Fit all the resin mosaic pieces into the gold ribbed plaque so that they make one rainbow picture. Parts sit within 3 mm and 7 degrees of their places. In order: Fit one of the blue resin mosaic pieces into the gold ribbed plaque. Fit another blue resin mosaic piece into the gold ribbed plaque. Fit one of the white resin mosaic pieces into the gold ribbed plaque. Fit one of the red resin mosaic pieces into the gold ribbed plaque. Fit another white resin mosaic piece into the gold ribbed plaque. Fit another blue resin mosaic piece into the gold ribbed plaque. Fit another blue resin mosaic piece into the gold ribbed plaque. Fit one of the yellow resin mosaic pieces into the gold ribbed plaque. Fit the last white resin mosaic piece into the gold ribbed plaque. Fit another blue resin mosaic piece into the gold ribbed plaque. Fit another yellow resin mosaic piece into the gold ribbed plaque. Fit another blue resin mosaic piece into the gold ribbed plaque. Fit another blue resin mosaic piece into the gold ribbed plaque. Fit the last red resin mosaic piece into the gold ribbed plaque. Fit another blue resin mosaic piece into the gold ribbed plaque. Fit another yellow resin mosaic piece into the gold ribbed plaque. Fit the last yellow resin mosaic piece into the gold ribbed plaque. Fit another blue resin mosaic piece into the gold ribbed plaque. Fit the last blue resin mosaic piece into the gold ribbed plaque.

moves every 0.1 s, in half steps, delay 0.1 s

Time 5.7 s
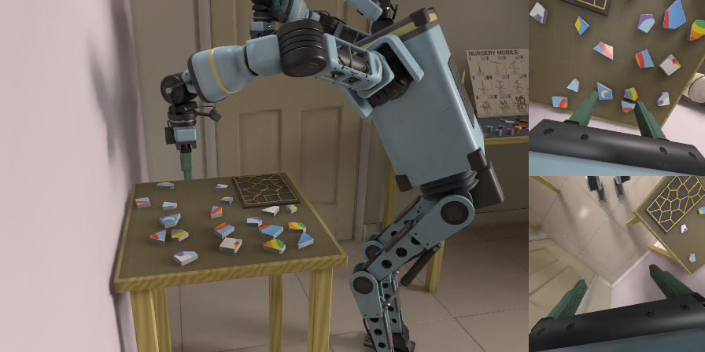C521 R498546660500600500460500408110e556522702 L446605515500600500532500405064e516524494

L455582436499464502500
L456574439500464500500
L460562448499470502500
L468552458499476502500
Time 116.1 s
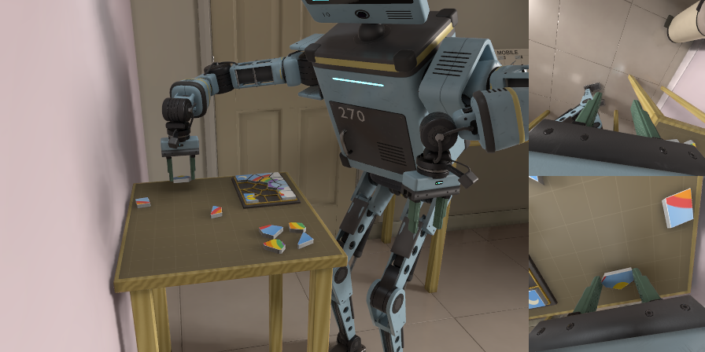C521 R439626575500600500406500466054e459559650 L585615470500600499404499470052e657537457

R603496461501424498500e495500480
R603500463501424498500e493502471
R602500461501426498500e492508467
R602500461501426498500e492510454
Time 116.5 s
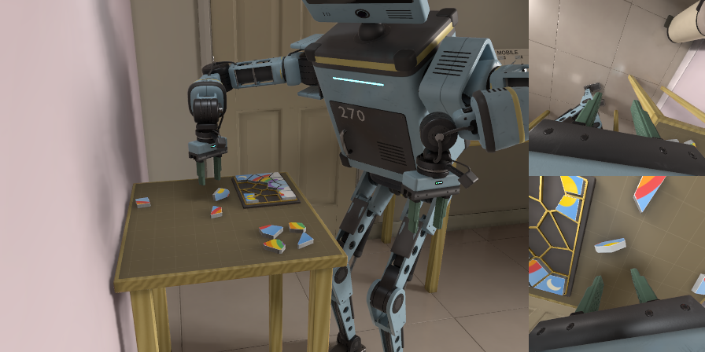C521 R459625568500600500434500425049e458559646 L585615470500600499404499470052e657536457

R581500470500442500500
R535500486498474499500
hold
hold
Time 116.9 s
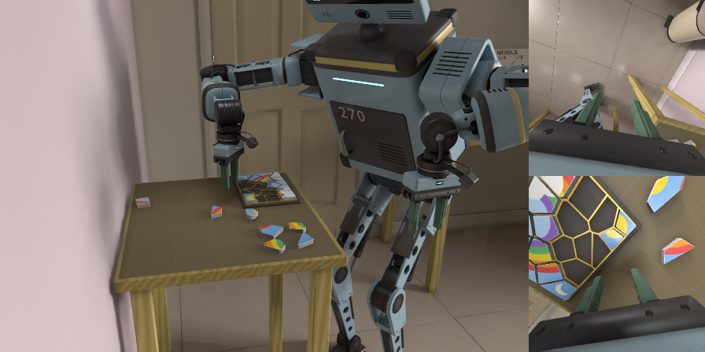C521 R472625563500600500463500407049e457561639 L585615470500600499404499470052e657537457

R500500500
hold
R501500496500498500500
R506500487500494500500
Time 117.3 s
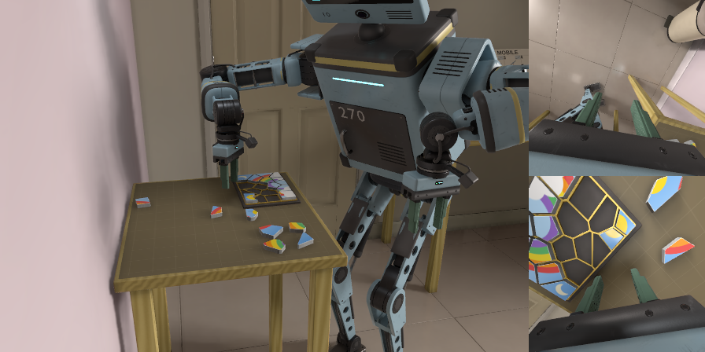C521 R472625563500600500462500407049e457561639 L585615470500600499404499470052e657537457

R511498474500490500500
R520498458500484500500
R526498443500476500518
R534500428500470500500
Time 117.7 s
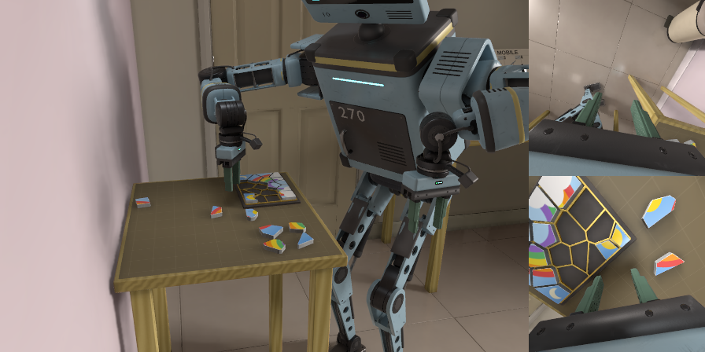C521 R475625556500600500472500404049e457562633 L585615470500600499405499470052e657537457

R536502421500468500500
R538508419500468500500
R535512424499470502500
R532516436499474502500
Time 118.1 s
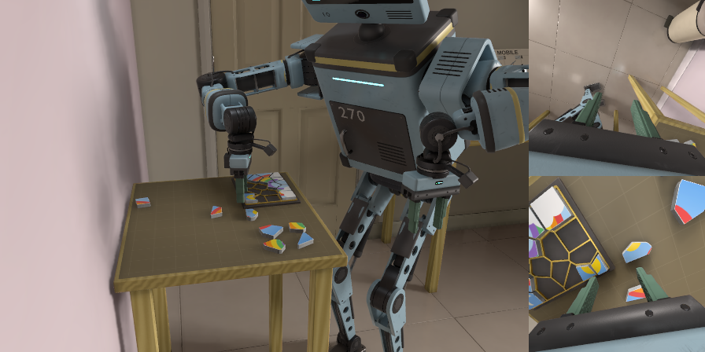C521 R483626539500600501495501400067e458564615 L585615470500600499404499470052e657537457

R523516452500480500500
R515514467500486500500
R509510482498492499500e505498481
R504504493
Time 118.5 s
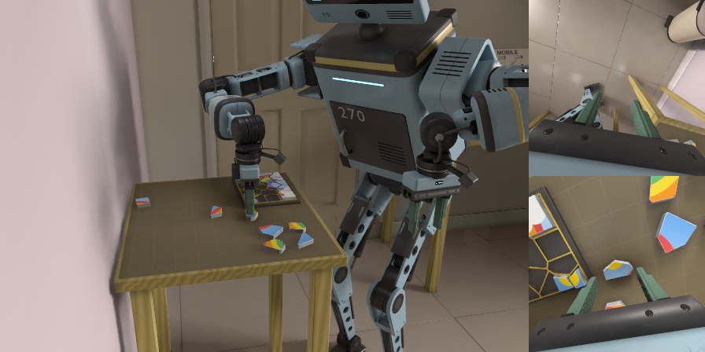C521 R488629530500600501509501400067e461566602 L585615470500600499404499470052e657537457

hold
R500500500500500500500
hold
R500504500
R500512500
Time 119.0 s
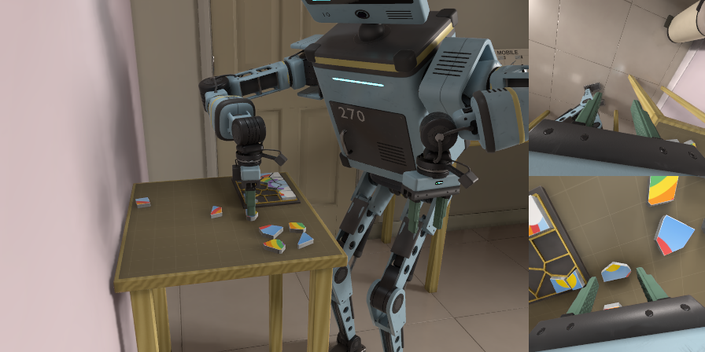C521 R488629529500600500510500400067e461565601 L585615470500600499404499470052e657537457

R500518500
R500520500
R500516500
R500508500
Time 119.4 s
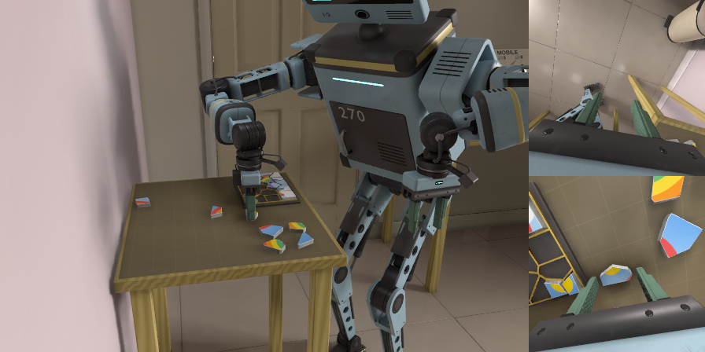C521 R488633529500600500510500400067e461567601 L585615470500600499404499470052e657537457

R500502500500500500482
hold
hold
hold
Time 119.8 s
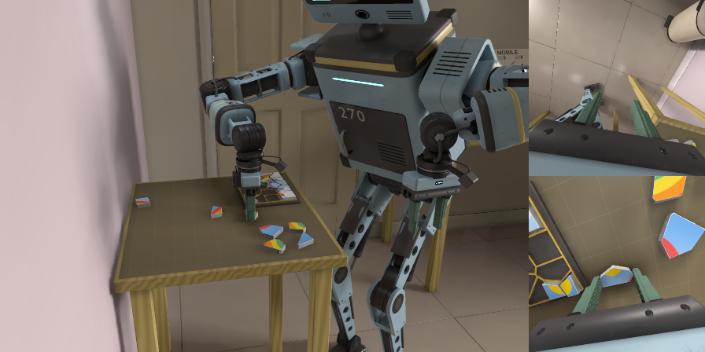C521 R488634529500600500510500400054e461568601 L585615470500600499405499470052e657537457

R500498500
R500488500
R499478502500504500500
R501474504500514500500
R502476509500530500500
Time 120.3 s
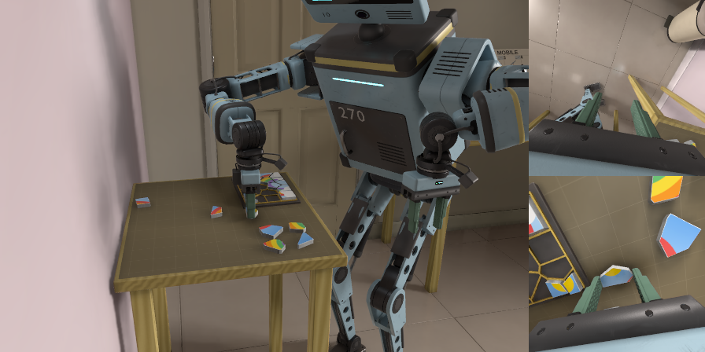C521 R488631530500600500507500400054e461566602 L585615470500600499404499470052e657537457

R503478513500548500500
R506482518500562500500
R506486522500576500500
R508490525500586500500
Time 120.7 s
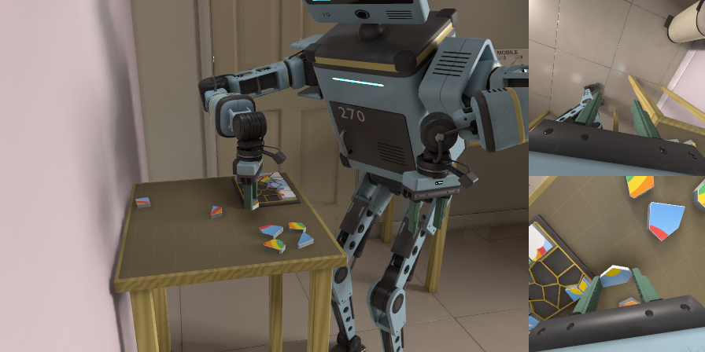C521 R489626532500600500475500403054e460565604 L585615470500600499404499470052e657537457

R509494527501592498500
R507498527500592500500e496506522
R507500527500592500500e496506522
R508500525500592500500e498508522
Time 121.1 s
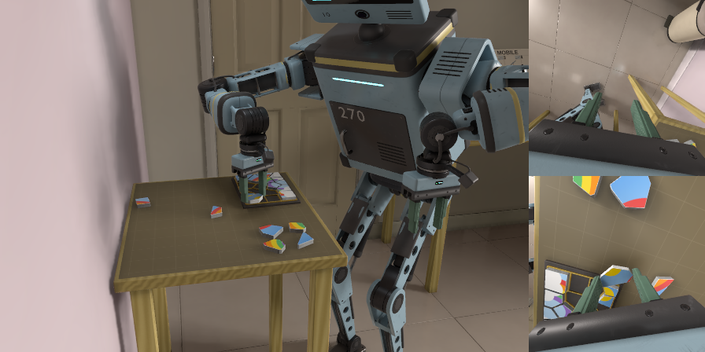C521 R490625538500600500421500439054e459567609 L585615470500600499404499470052e657537457

R508500525500590500500
R508500525500590500500
R507502527500592500500
R507498527500592500500
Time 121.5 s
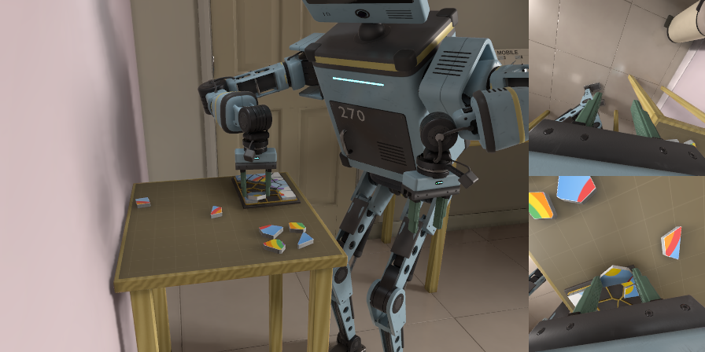C521 R492625544500600500401500511054e459571615 L585615470500600499404499470052e657536457

R507500527500592500500
R508502525500592500500e501510521
R507504527502590499500e501508521
R508506525502586499500e501512521
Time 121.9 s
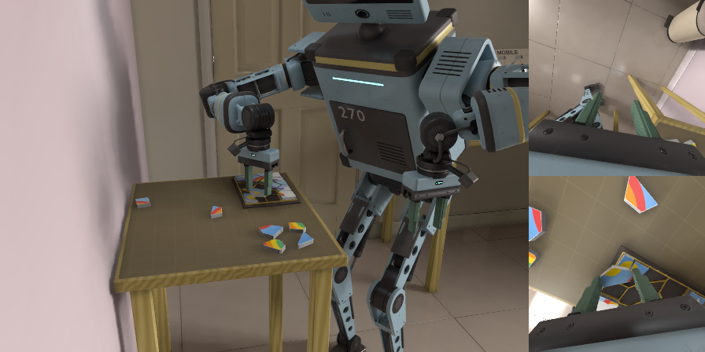C521 R494625549499600500425500566054e459573619 L585615470500600499404499470052e657536457

R507510520500572500500
R504512516500556500500
R503510511500538500500
R502506507500522500500
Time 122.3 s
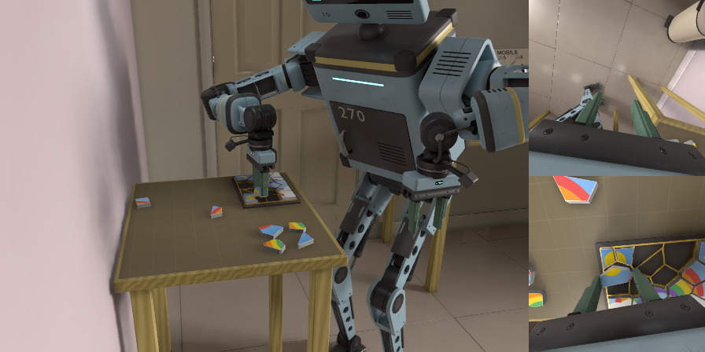C521 R495627554500600500470500595054e460576623 L585615470500600499404499470052e657537457

hold
R500500500500502500500
hold
hold
R501508498
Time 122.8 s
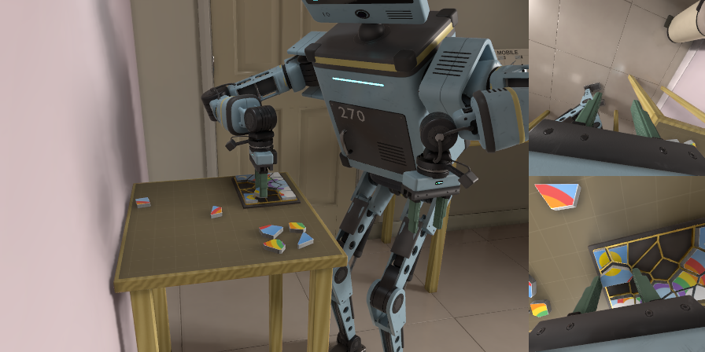C521 R495628555500600500479500598054e460577624 L585615470500600499405499470052e657537457

R501514498
R500516500
R500514500
R500512500
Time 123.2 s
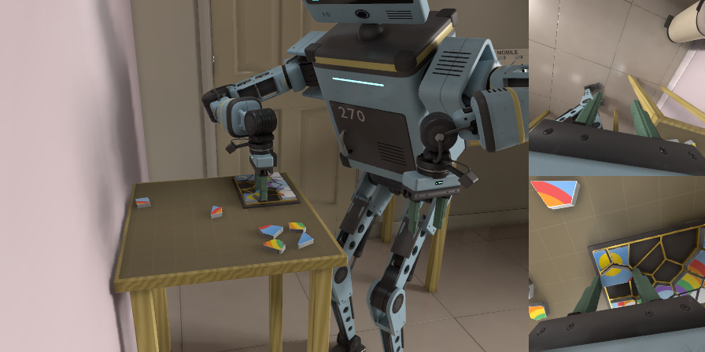C521 R495630554500600500479500598054e461578624 L585615470500600499404499470052e657537457

R500508500
hold
hold
R500502500500500500510
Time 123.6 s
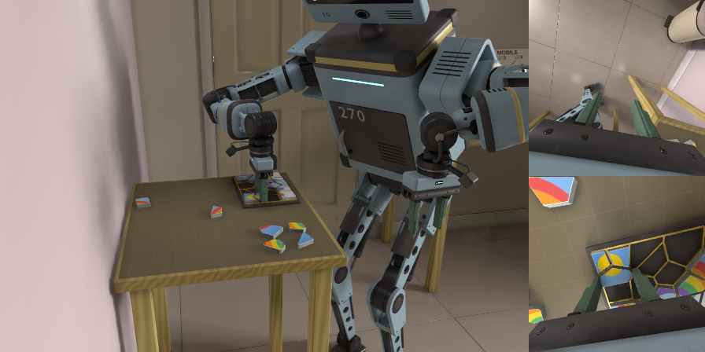C521 R495632555500600500479500598054e461579624 L585615470500600499404499470052e657537457

R500502500500500500505
hold
hold
R500498500
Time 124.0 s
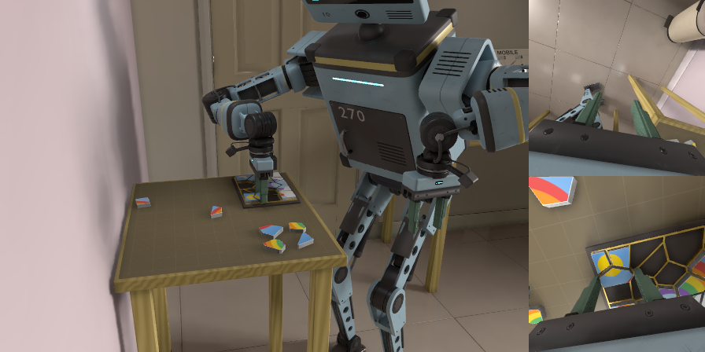C521 R495632555500600500479500598059e461579624 L585615470500600499404499470052e657537457

R500488500
R496478499
R486476492500498500500
R474480483500494500500
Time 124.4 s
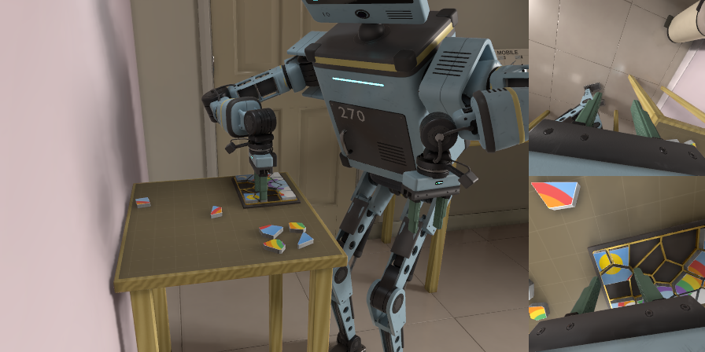C521 R494629554500600500479500598059e460577624 L585615470500600499404499470052e657537457

R454484471500488500500
R434486462500484500508
R414494450500480500500
R405502444500478500500e496480468
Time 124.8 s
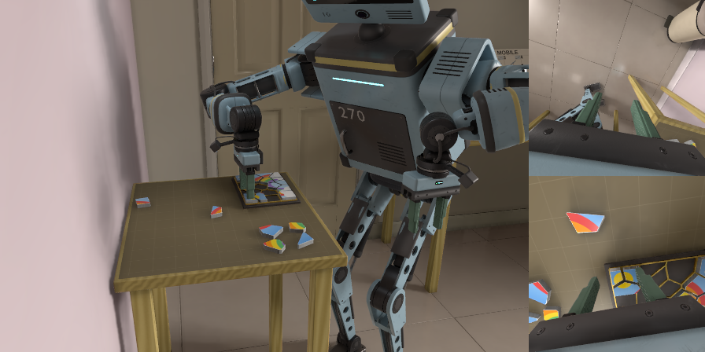C521 R483626547500600500470500595067e460575622 L585615470500600499405499470052e657537457

R414512450500480500500
R430516459498484501500
R453516473499488502500
R472510482499492502500
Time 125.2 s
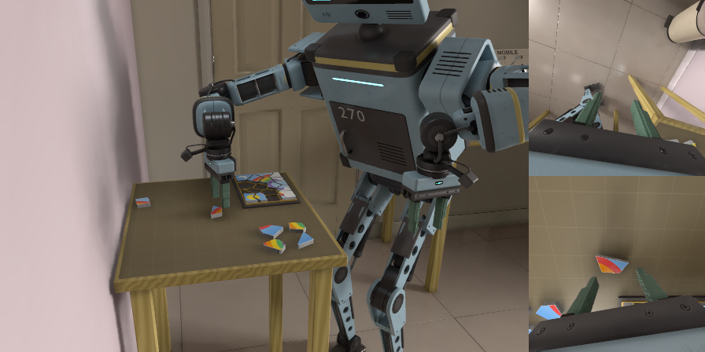C521 R466628537500600500457500590067e459572615 L585615470500600499404499470052e657537457

R488506493
hold
hold
hold
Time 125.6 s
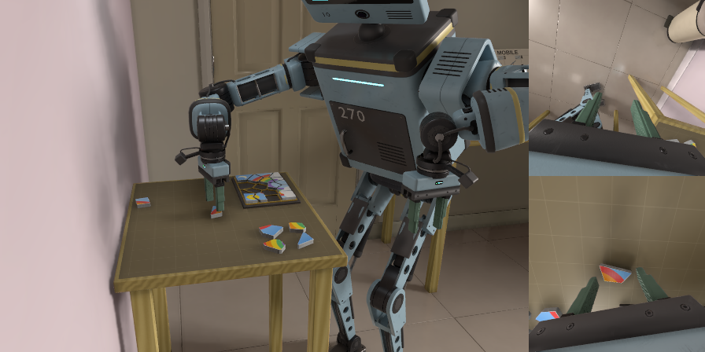C521 R463629535500600500455500589067e460572613 L585615470500600499404499470052e657537457

R500510500
R500518500
R500520500
R500516500
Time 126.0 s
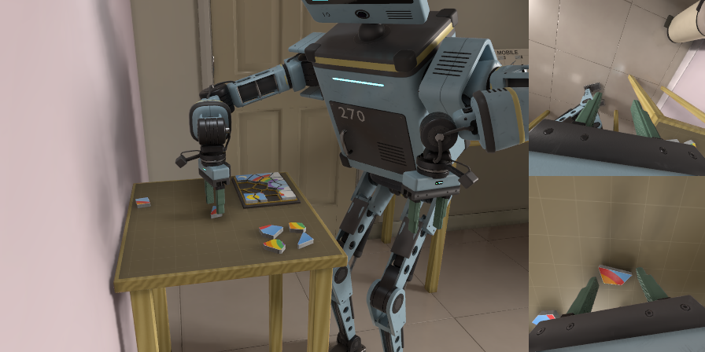C521 R463632536500600500455500589067e460573613 L585615470500600499404499470052e657537457

R500512500
R500506500501500498482
hold
R500500500500500500500
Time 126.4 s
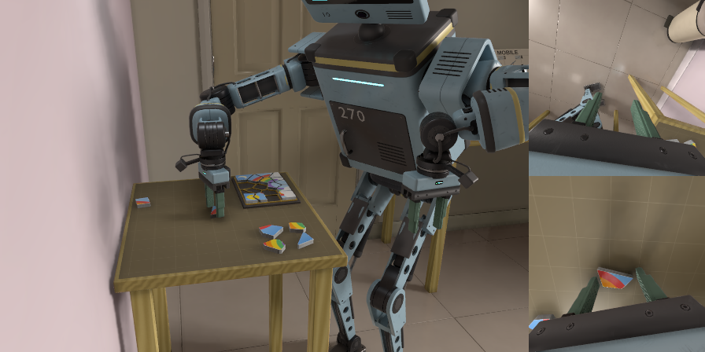C521 R463634535500600500455500589058e460574613 L585615470500600499405499470052e657537457

hold
R500498500
R500490500
R502480501
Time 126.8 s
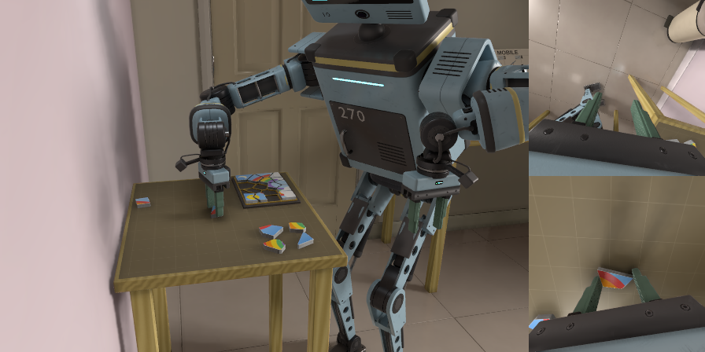C521 R463633535500600500455500589054e460574613 L585615470500600499405499470052e657537457

R508476510500494500500
R515476523500484500500
R528478536500472500500
R538480552500462500500
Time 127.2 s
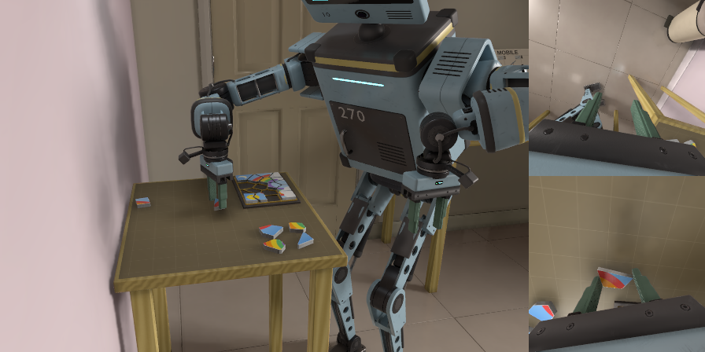C521 R466628539500600500447500585054e459572616 L585615470500600499404499470052e657537457

R550484567500450500500
R558488578501442498500
R559496580502440499500
R558502578502442499500e501488560
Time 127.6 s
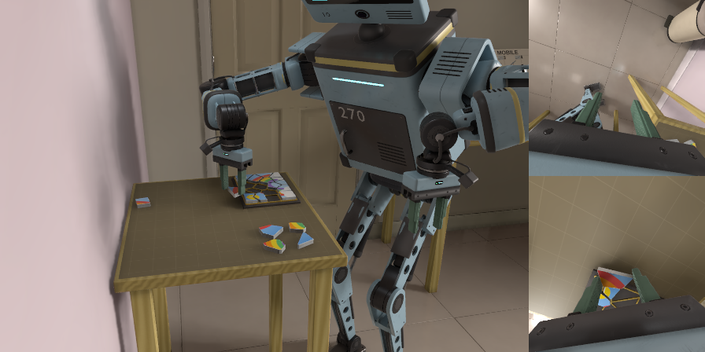C521 R477625554500600500419500559054e458570628 L585615470500600499404499470052e657537457

R550508567501450498500e503490551
R541512555501460498500
R529512539500472500500
R517506521500484500500
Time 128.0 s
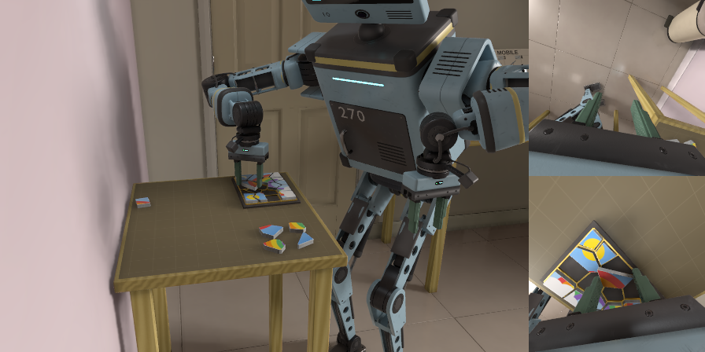C521 R487627568500600500404500527054e459569639 L585615470500600499405499470052e657537457

R508504508500492500500
R501502502
hold
hold
R498508499
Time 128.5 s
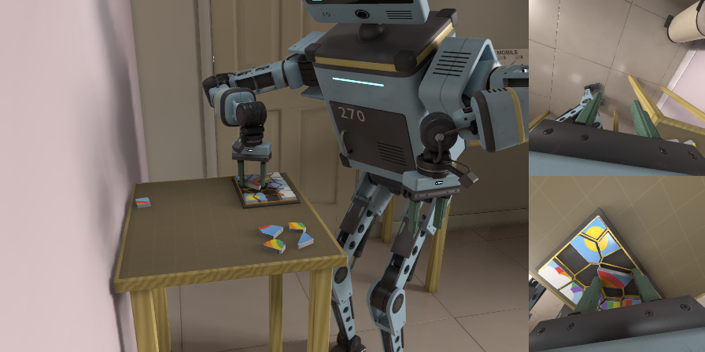C521 R488628569500600500403500522054e459569641 L585615470500600499405499470052e657537457

R498514501
R498516501502500499500
R500514500
R501510498500500500500
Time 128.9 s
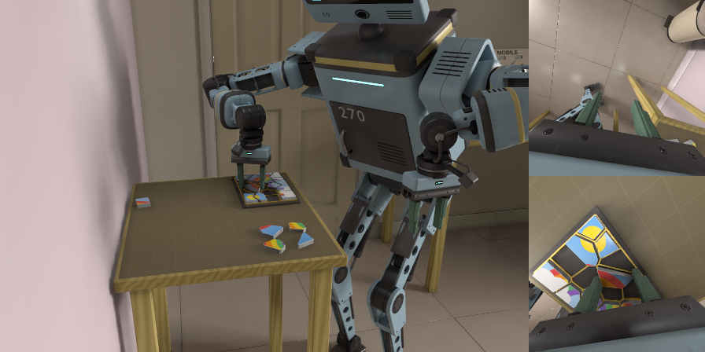C521 R488631570500600501403500522054e459570641 L585615470500600499404499470052e657537457

R500508500
hold
hold
hold
R500500500500500500510
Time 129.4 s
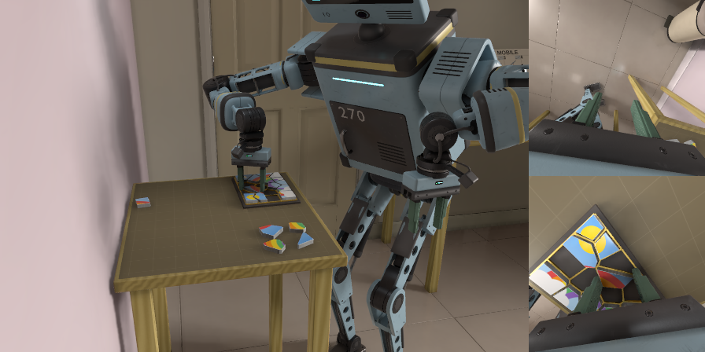C521 R488632570500600501403500522054e460571641 L585615470500600499404499470052e657537457

R500500500500500500505
hold
hold
R500494500
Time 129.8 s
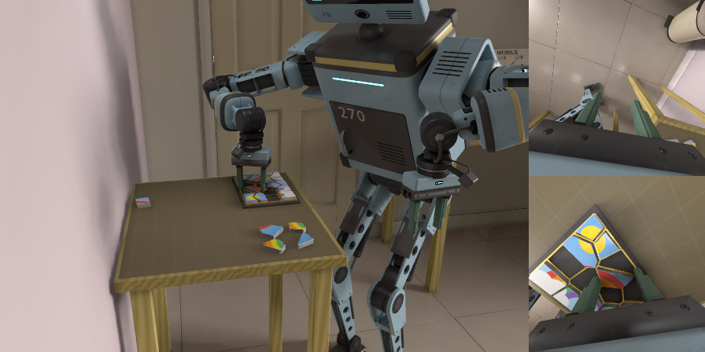C521 R488632570500600501403500522059e460571641 L585615470500600499404499470052e657537457

R500484500
R492478498500494500500
R479478494502486501500
R461480492504472499500
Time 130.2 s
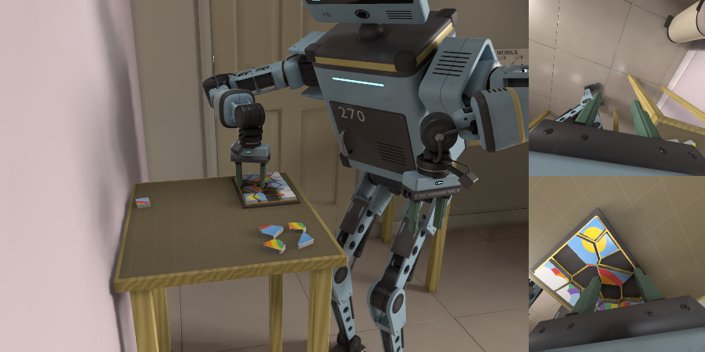C521 R486628569500600501402500518059e459569641 L585615470500600499404499470052e657537457

R442482486504454499500
R420486481506440502500
R405490477508428502500
R395494476508420502500e492478475
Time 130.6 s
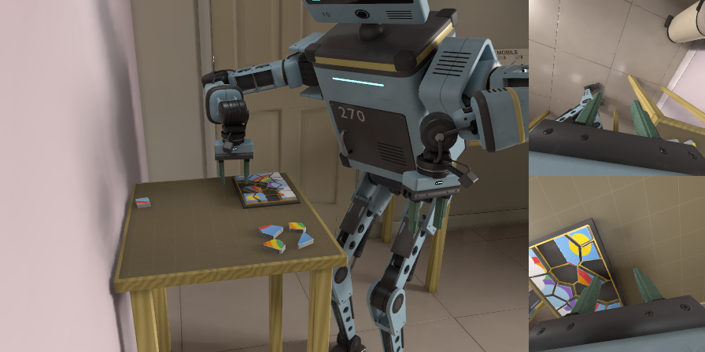C521 R473625566499600505402500482059e458566640 L585615470500600499405499470052e657537457

R391498475507416504500e493478473
R393500476507416506500
R393500476506416508500
R393502476506418510500
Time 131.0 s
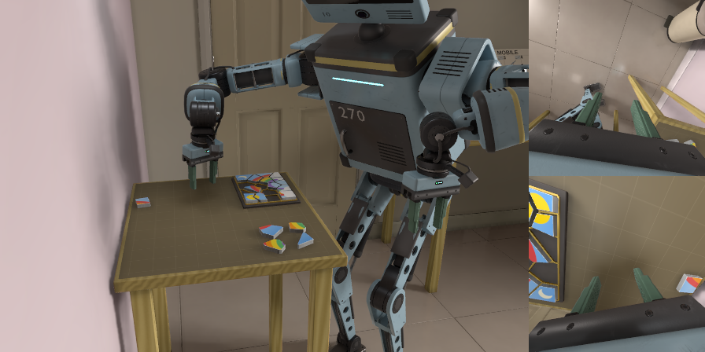C521 R449624560492599508430500429059e457562634 L585615470500600499404499470052e657537457

R393500474504416509500
R393504476502416509500
R393510476502416509500
R402514478502424509500
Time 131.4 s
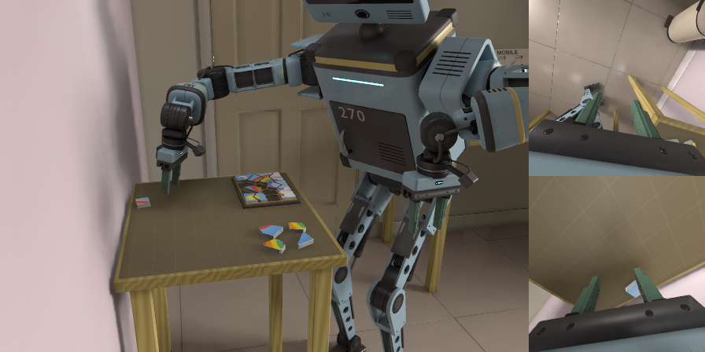C521 R426625555483599502484500401059e456561628 L585615470500600499404499470052e657537457

R418518480500436508500
R440518486498452506500
R461514490497470505500
R481508495499484504500
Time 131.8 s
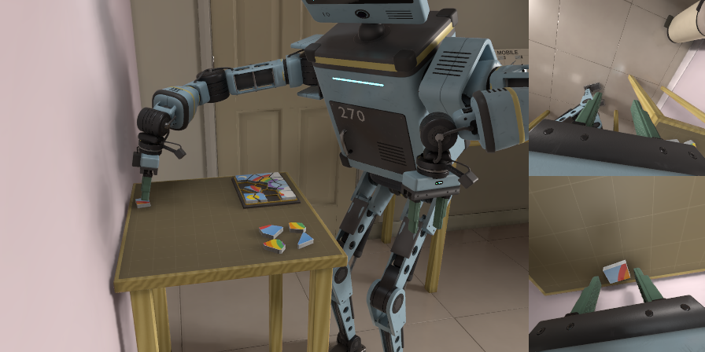C521 R410628551479598494527500404059e456562623 L585615470500600499404499470052e657537457

R495504497499492502500
R501502498
hold
hold
R500510500
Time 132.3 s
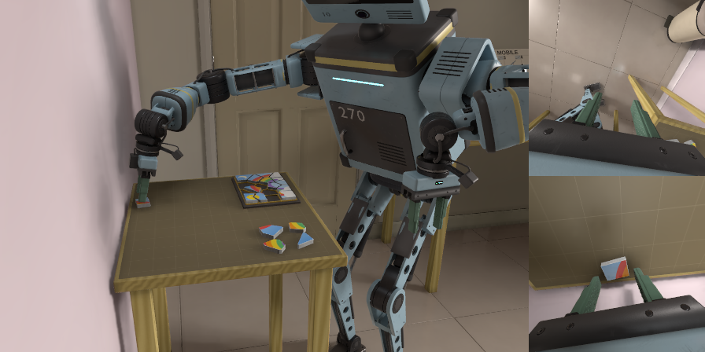C521 R408629551479597492532499405059e457562622 L585615470500600499404499470052e657537457

R500518500
R500520500
R500514500
R500508500
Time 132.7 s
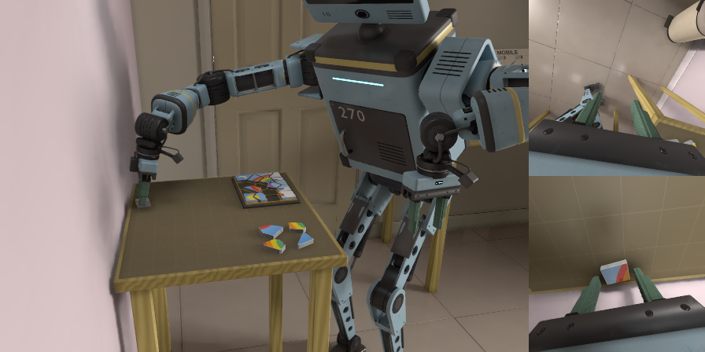C521 R408632551479597492532499405059e457564622 L585615470500600499405499470052e657537457

R500504500500500500481
hold
hold
hold
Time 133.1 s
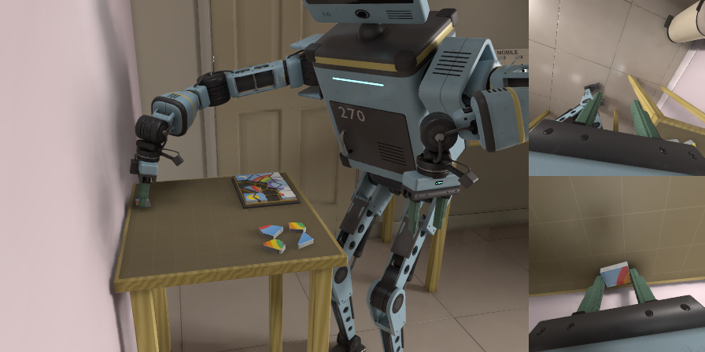C521 R408633551479597492532499405044e457564621 L585615470500600499405499470052e657537457

hold
R500490500500500500495
R502480501500502500500
R512476501500514500500
R527476501500528500500
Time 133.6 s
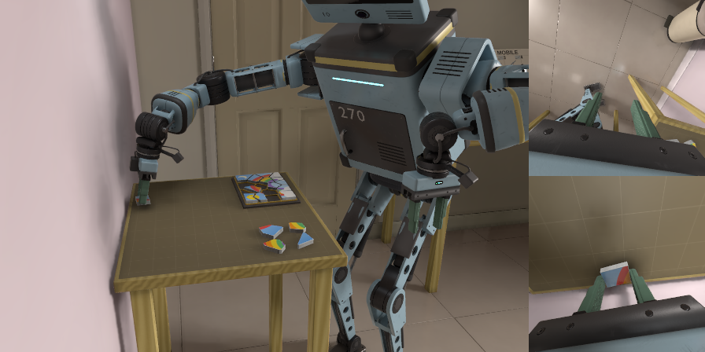C521 R409630551478597493527499404044e457563622 L585615470500600499404499470052e657537457

R545478502500544500500
R564482502501562498500
R576486504500576500500
R582488501500582500500
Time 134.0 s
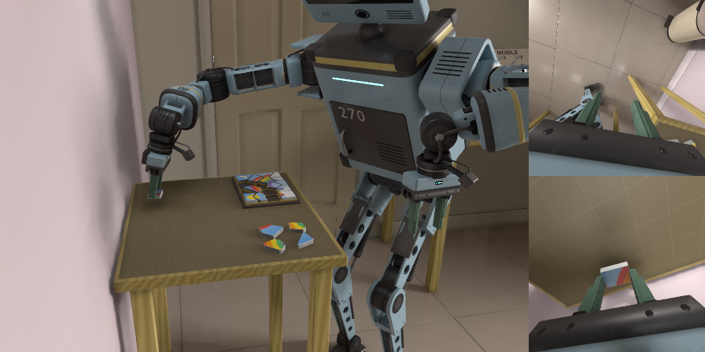C521 R420626551478597501492499400044e456562624 L585615470500600499405499470052e657537457

R588492503500586500500
R590496503501590498500
R592500504501592498500
R594500504500594500500
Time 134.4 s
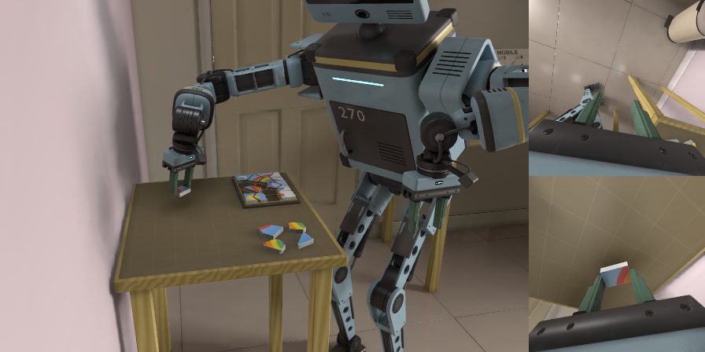C521 R439625552483597515433500426044e457563621 L585615470500600499405499470052e657537457

R596500505500594500500
R596500505500596500500
R596500505500596500500e505520497
R596500503498596499500e504518501
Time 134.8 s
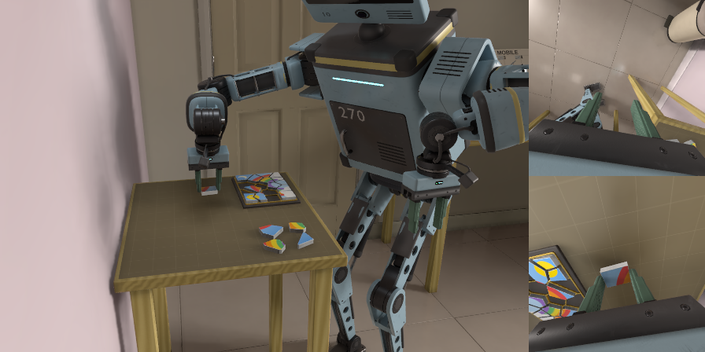C521 R460625553496597522401499487044e458568619 L585615470500600499404499470052e657537457

R595500502500596500500
R594500504501596498500
R596500505501596498500
R594502504500594500500
